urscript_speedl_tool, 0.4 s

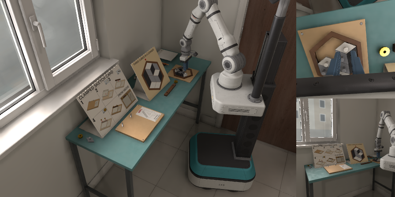R 285 1150 1801, 8 100 -5, -56 0 -83, 21. Base. Camera 1231, -1 63 78, 100 1 0

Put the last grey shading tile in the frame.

speedl(in_tool([0.009, 0.001, -0.093, 0.00, 0.00, 0.00]), a=5)
rq_move(207)
set_base([0.000, 0.000, 0.000])
